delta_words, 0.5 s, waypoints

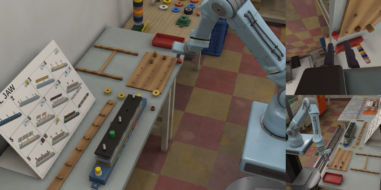R 185 952 1349, -21 83 52, -96 -27 6, 24. Base. Camera 1003, 0 66 75, 100 0 0

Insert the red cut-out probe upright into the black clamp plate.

R right 6 down 11 away 15 tipaway 6 cw 3 tipleft 4 B500500500
